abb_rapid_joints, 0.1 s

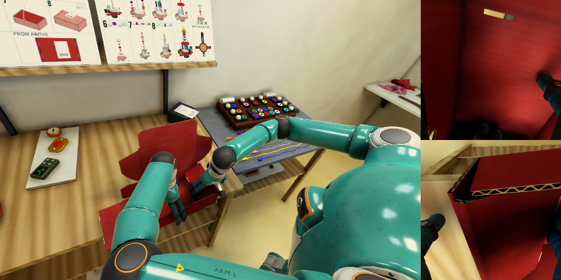R joints 82 25 -70 94 56 -94 16, 464 8 29, 19 -9 -98, 39 92 0, 111, tips 0 -64 145, 12 64 146, -12 63 146. L joints 86 52 -79 87 90 -75 -138, 503 162 24, -10 -6 -99, 98 -18 -9, 110, tips 0 64 145, 12 -63 146, -12 -63 147. Torso joints 445. Base. Camera 237 421 701, 39 -64 -66, -76 -63 15
T_ROB_R: MoveAbsJ [82.3,25.1,-70.0,93.5,56.4,-93.7,15.7], vmax, fine, tool0;
T_ROB_R: g_MoveTo 110.7;
T_ROB_R: Set_thumb [0.0,-64.0,145.4];
T_ROB_R: Set_index [11.5,64.4,146.4];
T_ROB_R: Set_middle [-11.5,63.1,146.4];
T_ROB_L: MoveAbsJ [86.0,51.6,-78.9,86.7,89.6,-75.2,-137.7], vmax, fine, tool0;
T_ROB_L: g_MoveTo 110.1;
T_ROB_L: Set_thumb [0.0,64.0,145.2];
T_ROB_L: Set_index [11.5,-63.3,146.4];
T_ROB_L: Set_middle [-11.5,-63.2,146.5];
Set_torso [444.9];
Set_base [0.0,0.0,0.0];

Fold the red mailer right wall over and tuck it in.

T_ROB_R: MoveAbsJ [82.3,25.2,-70.0,93.1,56.4,-93.5,15.2], vmax, fine, tool0;
T_ROB_R: g_MoveTo 109.0;
T_ROB_R: Set_index [11.5,61.4,147.4];
T_ROB_R: Set_middle [-11.5,63.0,146.7];
T_ROB_L: MoveAbsJ [85.7,49.8,-79.4,83.2,91.3,-76.5,-139.9], vmax, fine, tool0;
T_ROB_L: g_MoveTo 112.7;
T_ROB_L: Set_thumb [0.0,66.0,145.3];
T_ROB_L: Set_index [11.5,-62.5,146.1];
T_ROB_L: Set_middle [-11.5,-62.7,146.6];
Set_torso [444.1];
Set_base [-0.1,0.1,0.0];
